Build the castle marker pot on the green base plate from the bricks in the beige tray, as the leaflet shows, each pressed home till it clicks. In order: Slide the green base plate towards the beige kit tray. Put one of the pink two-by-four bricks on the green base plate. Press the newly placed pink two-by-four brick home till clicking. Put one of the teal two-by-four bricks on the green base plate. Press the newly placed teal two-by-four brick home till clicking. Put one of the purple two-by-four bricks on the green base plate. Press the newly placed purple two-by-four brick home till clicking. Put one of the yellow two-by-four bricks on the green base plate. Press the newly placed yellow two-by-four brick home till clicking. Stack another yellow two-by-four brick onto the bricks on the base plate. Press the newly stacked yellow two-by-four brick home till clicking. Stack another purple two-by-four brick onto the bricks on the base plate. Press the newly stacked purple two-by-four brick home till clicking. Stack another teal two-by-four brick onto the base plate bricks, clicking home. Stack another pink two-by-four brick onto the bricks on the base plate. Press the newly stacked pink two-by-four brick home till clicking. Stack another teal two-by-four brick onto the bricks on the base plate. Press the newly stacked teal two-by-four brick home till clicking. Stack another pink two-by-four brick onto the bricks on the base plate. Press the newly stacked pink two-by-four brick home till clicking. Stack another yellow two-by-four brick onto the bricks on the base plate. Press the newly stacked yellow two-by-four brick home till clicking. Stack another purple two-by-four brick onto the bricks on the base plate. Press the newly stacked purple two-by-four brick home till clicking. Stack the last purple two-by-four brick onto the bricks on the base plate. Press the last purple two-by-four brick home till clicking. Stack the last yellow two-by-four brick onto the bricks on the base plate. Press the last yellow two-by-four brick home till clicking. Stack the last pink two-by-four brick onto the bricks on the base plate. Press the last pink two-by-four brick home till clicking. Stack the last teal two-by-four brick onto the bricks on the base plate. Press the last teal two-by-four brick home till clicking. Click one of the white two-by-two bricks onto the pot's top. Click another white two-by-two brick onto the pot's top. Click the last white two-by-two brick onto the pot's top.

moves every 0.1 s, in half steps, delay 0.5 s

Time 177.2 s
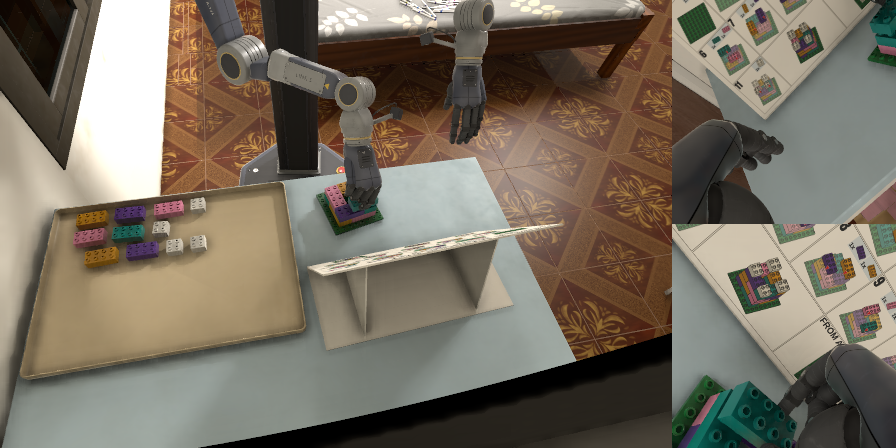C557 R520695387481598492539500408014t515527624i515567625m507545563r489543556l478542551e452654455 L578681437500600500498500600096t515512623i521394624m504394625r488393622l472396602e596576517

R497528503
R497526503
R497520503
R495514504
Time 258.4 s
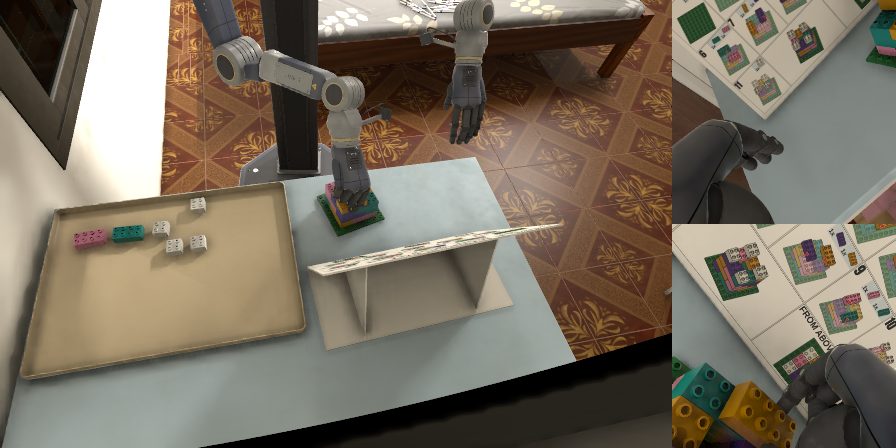C557 R513692383480598492540501408015t516526624i517566625m506545562r490543556l478542551e449655456 L578681437500600500498500600096t515512623i521394624m504394625r488393622l472396602e596576517

Rt500497500i501503500
R497502503t500497500i500503500
Rt500497500
hold
R498494501t500498500m500499505r500499502l500499501
R498472501i499501500m500499506r500498506l500498505
R498452501500500497500m500500506r500499505l500498504
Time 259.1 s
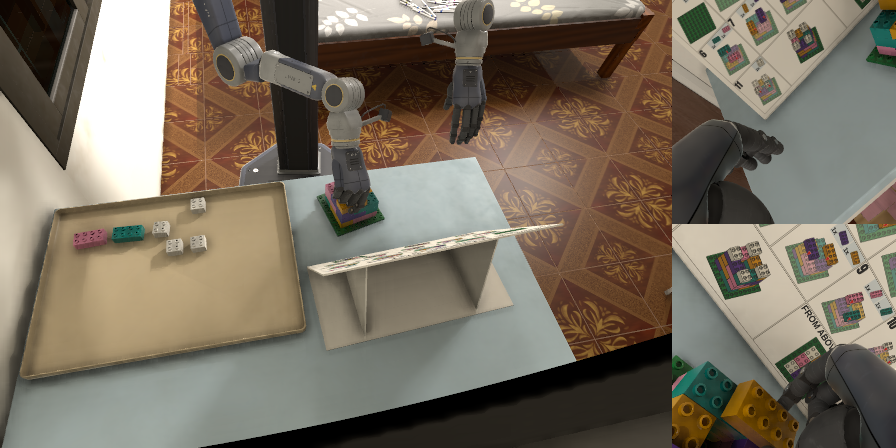C557 R513693383480598492540501408019t516524624i517569625m506545562r490543556l478542551e449655456 L578681437500600501498499600096t515512623i521394624m504394625r488393622l472396602e596576517

R502462496503500487500m500500506r500499503l501499506
R505482493502498477500t499500500m500500505r500498503
R505494491503498472500m500500502r500498504l501500504
R507496489503498469500m500500502l500500502
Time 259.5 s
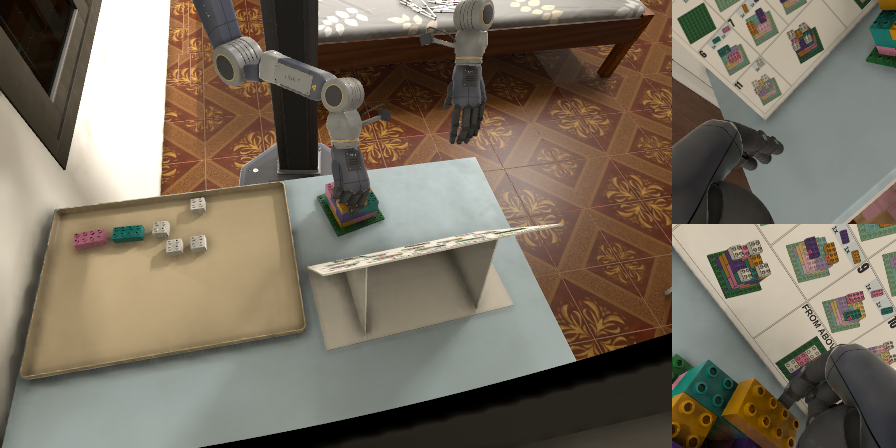C557 R513693383480598492540501408022t516521624i516571625m506545563r490543556l478541551e449655456 L578681437500600500498500600096t515512623i521394624m504394625r488393622l472396602e596576517

R508498491503498469500m500500502
R508500491501498470500m500500502r500501501l500500501
R508504491501496470500r500501501
R506506492503496472500m500500501r500501501
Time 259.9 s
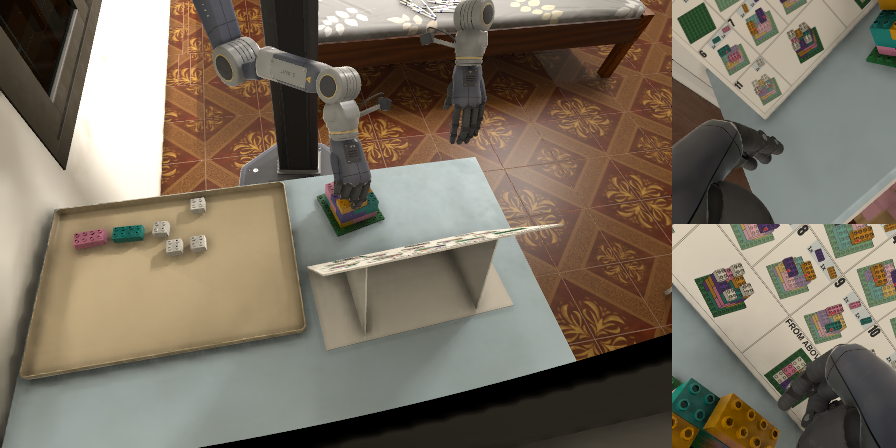C557 R514686382489599493541498409023t515520624i515572625m506544571r490541562l479539557e448655456 L578681437500600500498500600096t515512623i521394624m504394625r488393622l472396602e596576517

R501510494503500482500
R499514498
R498520501
R498524504
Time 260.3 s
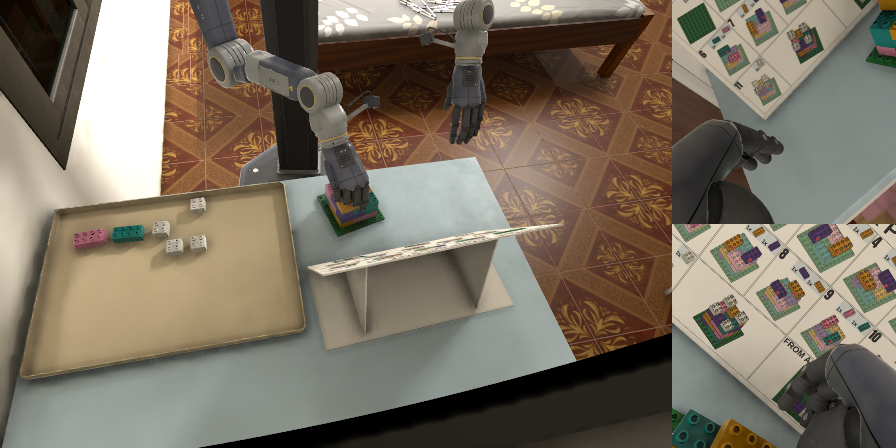C557 R517685380511599495541490409023t515520624i515573625m506544573r490539565l478539559e445658458 L578681437500600500498500600096t515512623i521394624m504394625r488393622l472396602e596576517

R498536504t501501501
R497546503t501501501
R497544503
R497542503
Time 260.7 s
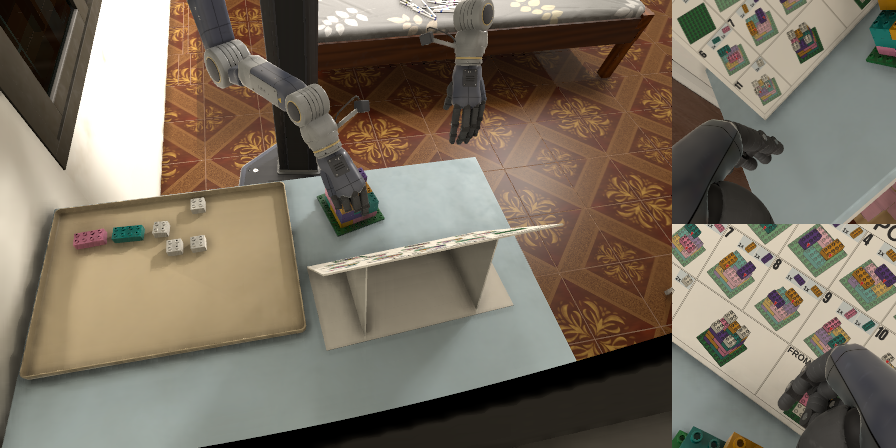C557 R519688378525597496540486410023t515520624i515573625m506544574r490540566l479539560e442659459 L578681437500600500498500600096t515512623i521394624m504394625r488393622l472396602e596576517

R498532501
R498520501t500500502
R498508501
R497498503
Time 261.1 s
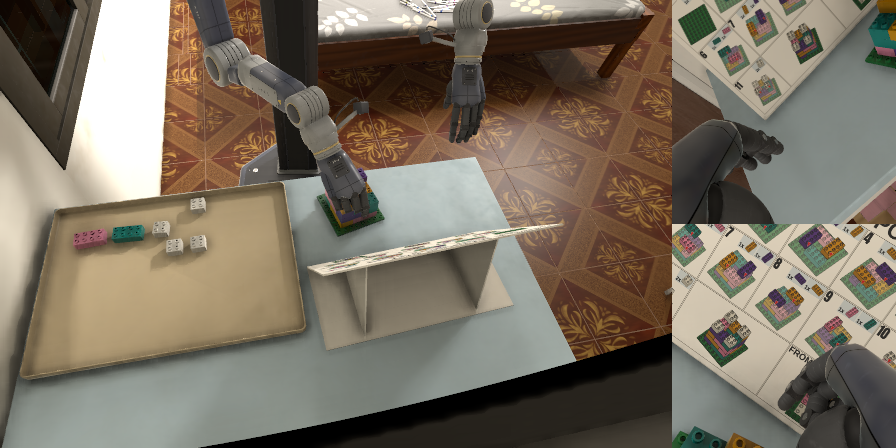C557 R519688378526597495540485410023t515521624i515573625m506544574r490540566l479539560e442659459 L578680438500600500498500600096t515512623i521394624m504394625r488393622l472396602e596576517

R498486504t499500501
R495470507497500503500
R482460515497508513500t500500499
R466464528499516527500
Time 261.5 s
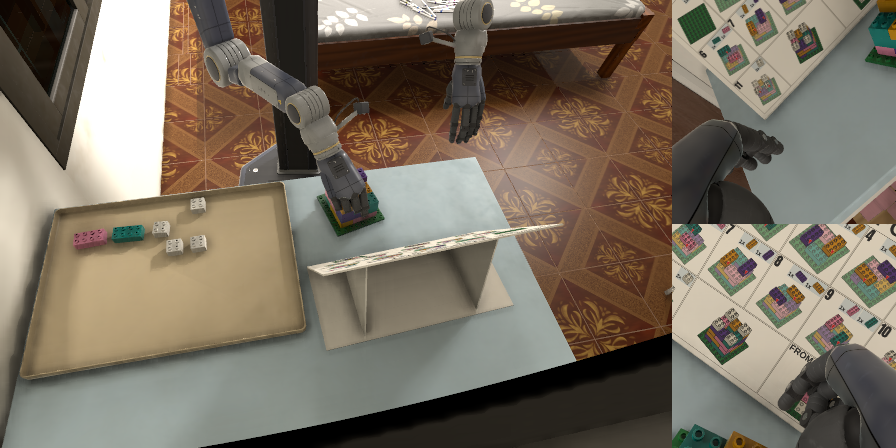C557 R519688378525597497540487409022t516521624i515573625m506544574r490540566l479539560e443659459 L578681437500600500498500600096t515512623i521394624m504394625r488393622l472396602e596576517

R459472535499518533500
R459478529499518533500
R474488519500512521500
hold
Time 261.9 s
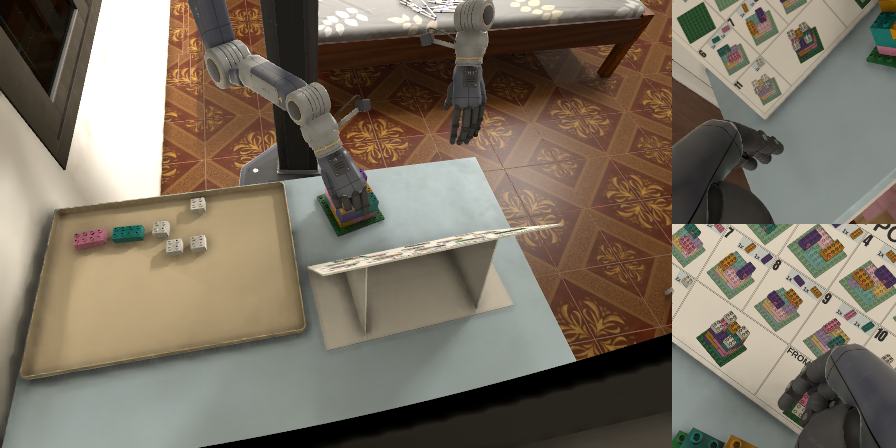C557 R519685378523597496540487409022t515521626i515573625m506544574r490540566l479539560e443659459 L578681437500600501498499600096t515512623i521394624m504394625r488393622l472396602e596576517

hold
R497500503
R494500502
R482500500501502502500
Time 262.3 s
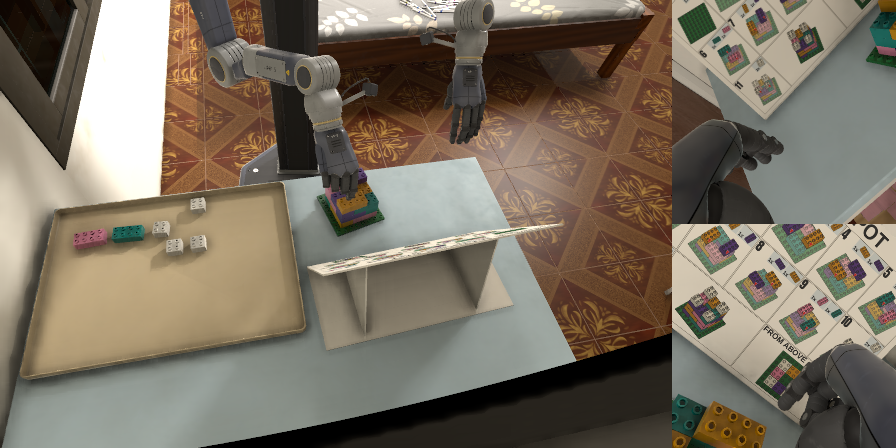C557 R510679384502600494531494405022t515521625i515573625m506544574r490540566l479539560e445659459 L578681437500600500498500600096t515512623i521394624m504394625r488393622l472396602e596576517

R465500495500502503500
R442500493500502503500
R425500492501502504500
R409502490
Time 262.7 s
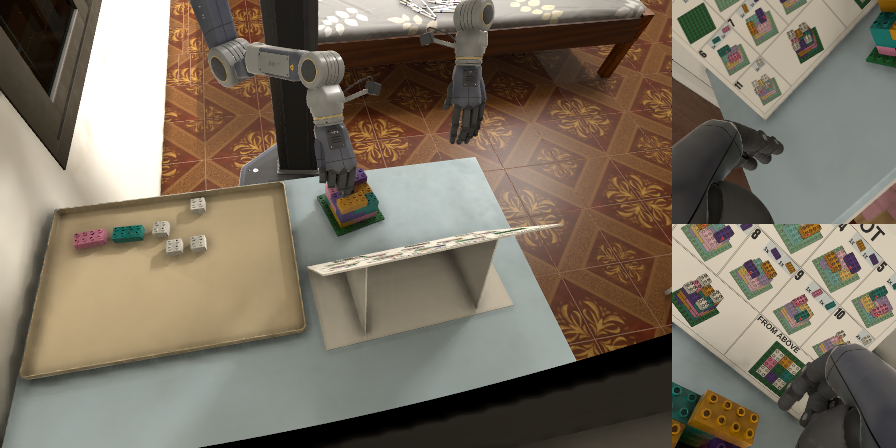C557 R509679385499600494529495405022t515521625i515573625m506544574r490540566l479539560e445659459 L578681437500600501498499600096t515512623i521394624m504394625r488393622l472396602e596576517

R399504488500500503500
R395508486500502503500
R395510486499502506500
R395512486
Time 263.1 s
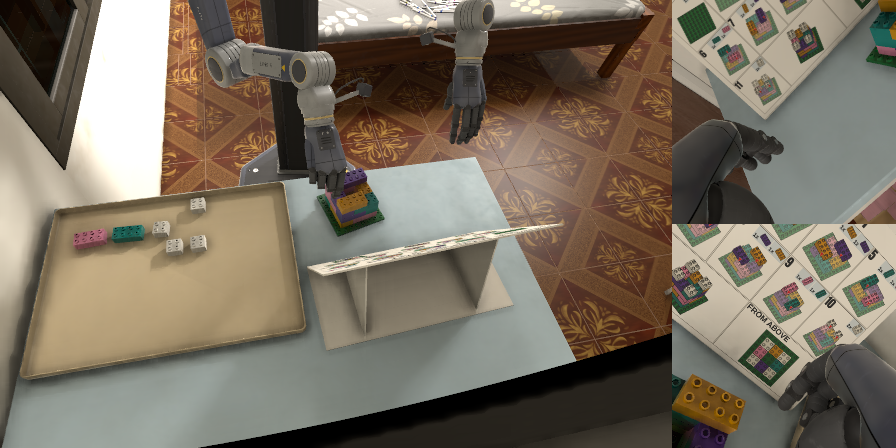C557 R502679384497600494528495404022t515521625i515573625m506544574r490540566l479539560e442660461 L578681437500600500498500600096t515512623i521394624m504394625r488393622l472396602e596576517

R395512486500502503500
R395512486500502503500
R395514486501502504500
R393514488499502506500
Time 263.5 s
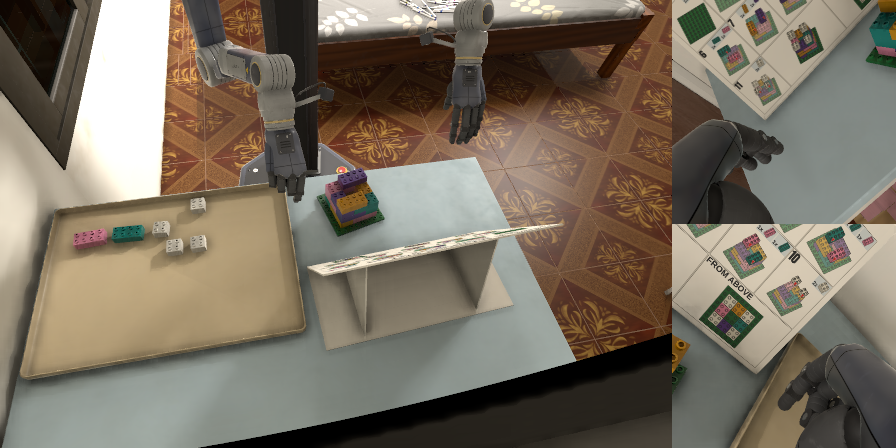C557 R484680382495600495528496404022t515521625i515573625m506544574r490540566l479539560e434664466 L578681437500600500498500600096t515512623i521394624m504394625r488393622l472396602e596576517

R396514488498502504500
R396514488500502503500
R395514486501502504500
R395514486
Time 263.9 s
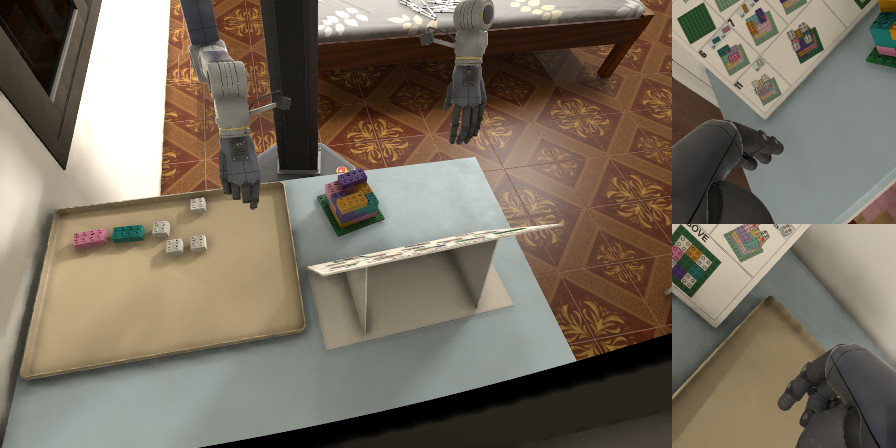C557 R458683379492600495526497404022t515521625i515573625m506544574r490540566l479539560e428666471 L578681437500600500498500600096t515512623i521394624m504394625r488393622l472396602e596576517

R395514486500502503500
R393514488498502504500
R393514488498502504500
R396514488499502506500
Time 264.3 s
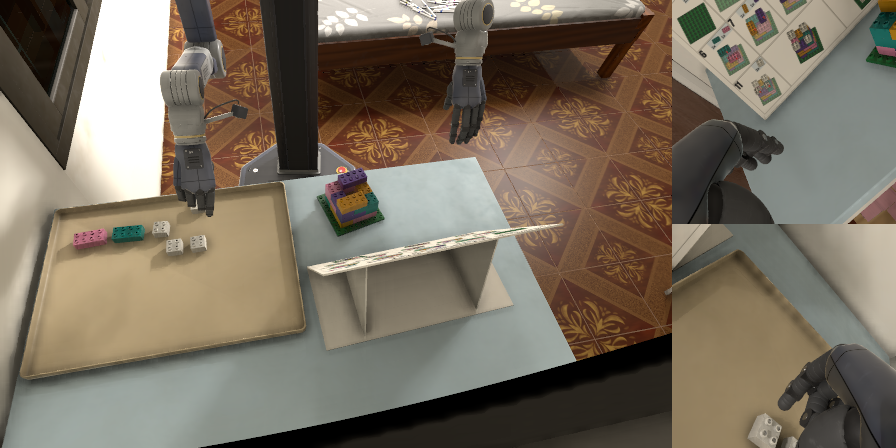C557 R435686376489599495525498403022t515521625i515573625m506544574r490540566l479539560e424667473 L578681437500600500498500600096t515512623i521394624m504394625r488393622l472396602e596576517

R396514488
R396516488500502503500
R398516487500504503500
R410518489498504504500
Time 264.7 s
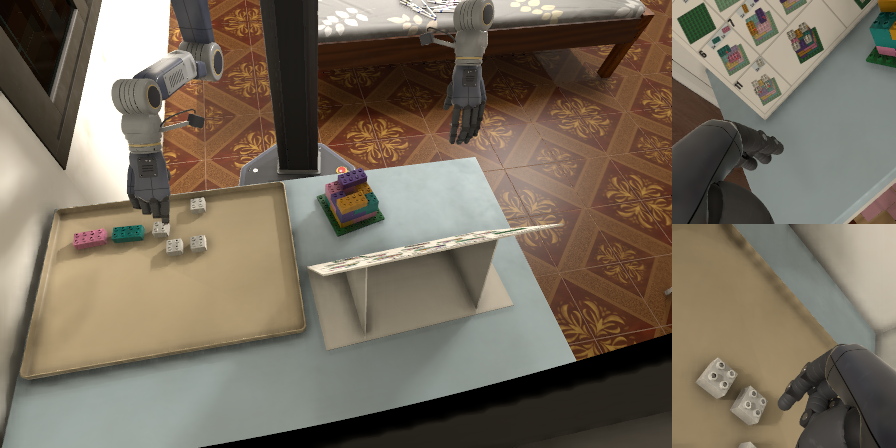C557 R412689373486599495524499403022t515521625i515573625m506544574r490540566l479539560e422667471 L578681437500600500498500600096t515512623i521394624m504394625r488393622l472396602e596576517

R425518492498502504500
R448518494
R469518497500500503500
R484514500
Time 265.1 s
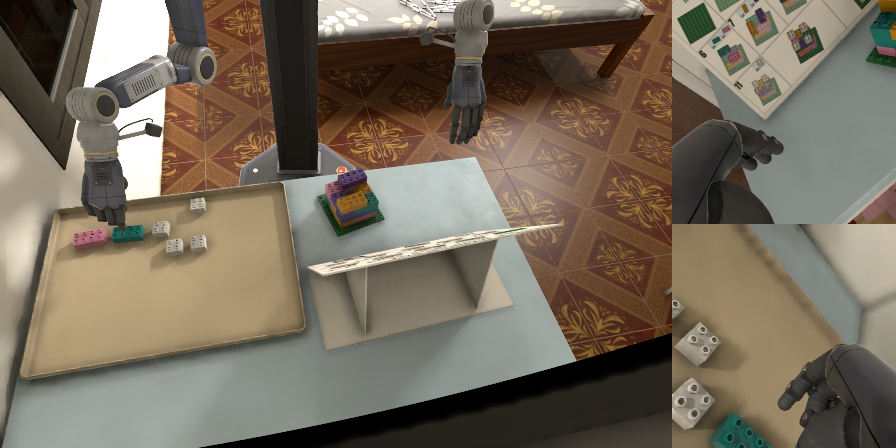C557 R389693370483598495523499403022t515521625i515573625m506544574r490540566l479539560e417664465 L578681437500600500498500600096t515512623i521394624m504394625r488393622l472396602e596576517

R496510501
R501506502
R501504502
R498502501
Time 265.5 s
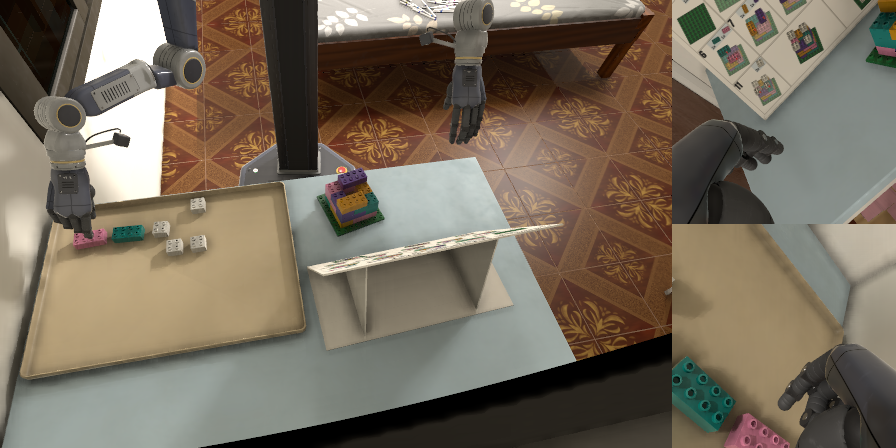C557 R372697368481598495521499402022t515521625i515573625m506544574r490540566l479539560e412662459 L578681437500600500498500600096t515512623i521394624m504394625r488393622l472396602e596576517

R498502501
hold
hold
R501512502500498500500
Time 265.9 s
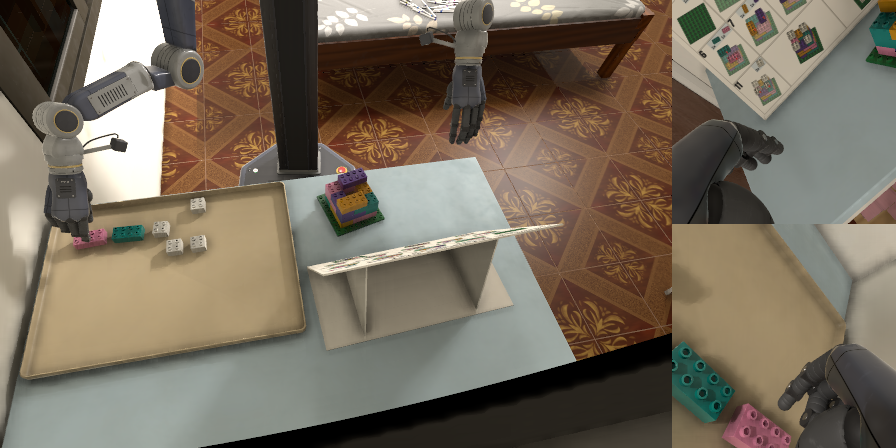C557 R370700368480598495521500402022t515521625i515573625m506544574r490540566l479539560e412662459 L578681437500600500498500600096t515512623i521394624m504394625r488393622l472396602e596576517

R500522500500496500500
R500526500500496500500
R500522500
R498516501
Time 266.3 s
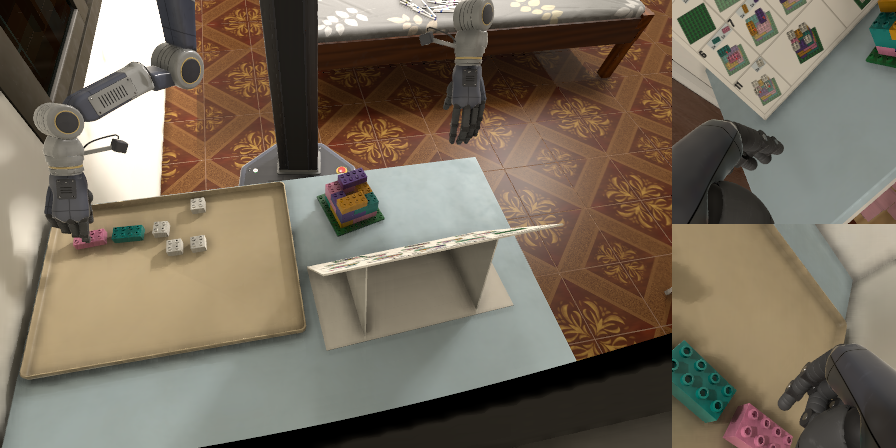C557 R370700368480598495522500402022t515521625i515573625m506544574r490540566l479539560e412662459 L578681437500600500498500600096t515512623i521394624m504394625r488393622l472396602e596576517

R498510501
hold
hold
hold
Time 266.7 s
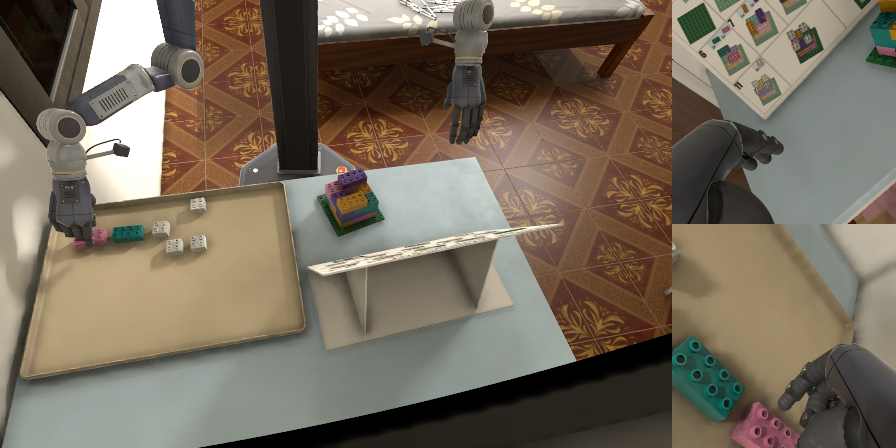C557 R371704367480598495524500403022t515521625i515573625m506544574r490540566l479539560e412662459 L578681437500600500498500600096t515512623i521394624m504394625r488393622l472396602e596576517

Rt500505500i500496500
hold
Rt500505500i500496500
Rt500505500i500496500
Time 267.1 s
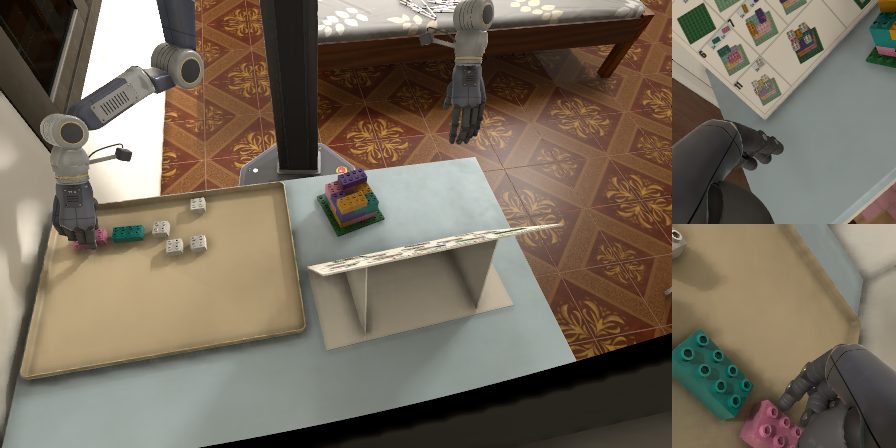C557 R370707367480598495524500403022t515521625i515573625m506544574r490540566l479539560e412662459 L578681437500600500498500600096t515512623i521394624m504394625r488393622l472396602e596576517

Rt500506499i500494499
Rt501519495i502482495m500500497r500500498l500500498
Rt503530489i504471489r500500497l501500497
Rt503532487i505468487m500500497
R500490503t504533486i506467486m500500497r500500497l501501497
R500474503m500500497r500500497
R511460504500494500500t503532487m500500497l500500498
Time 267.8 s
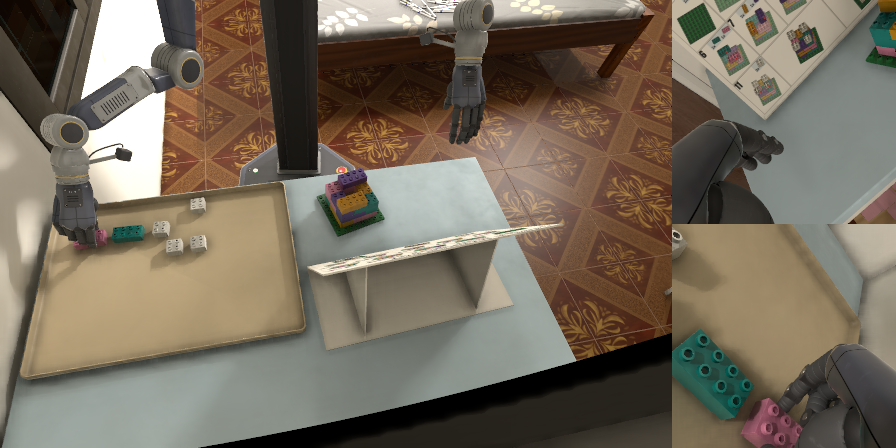C557 R371707367480598495524500403016t515526625i515569626m506544574r490540566l479539560e412662459 L578681437500600500498500600096t515512623i521394624m504394625r488393622l472396602e596576517

R529452507500484500500m500500497r500500497l500500498
R556456513500474500500
R584466519500470500500m500500497r500501497l500501498
R599476522500468500500
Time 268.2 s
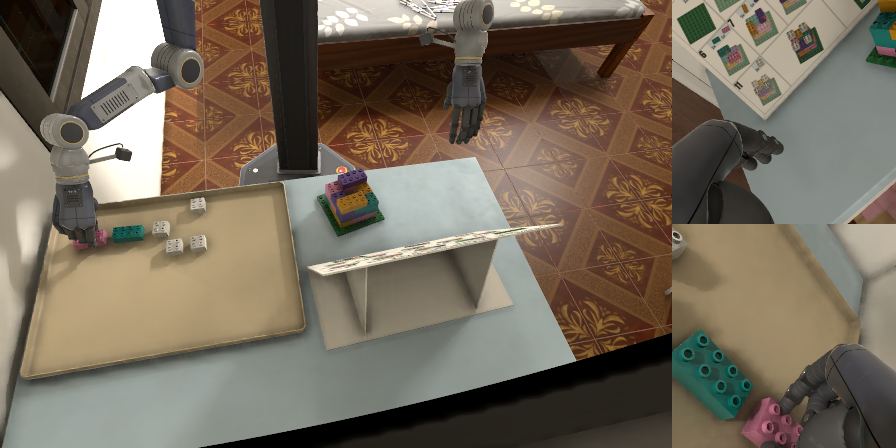C557 R371706367480598495524500403013t515528624i515568625m506544571r490540563l479540557e412662460 L578681437500600500498500600096t515512623i521394624m504394625r488393622l472396602e596576517

R603482523500468500500m500500497l500501498
R603486523502468499500m500501498r499501499
R600488523502468499500
R602490522500468500500
